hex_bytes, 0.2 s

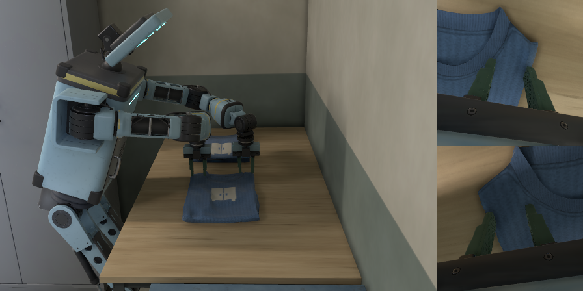R -108 792 1842, 0 100 -1, 100 0 -6, 42. L 93 789 1848, 0 100 -1, 100 0 -5, 40. Base. Camera 831, -1 34 94, 100 3 0

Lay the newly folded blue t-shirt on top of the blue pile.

8087FC8757F38008009EE80480487D800800800A30800800800
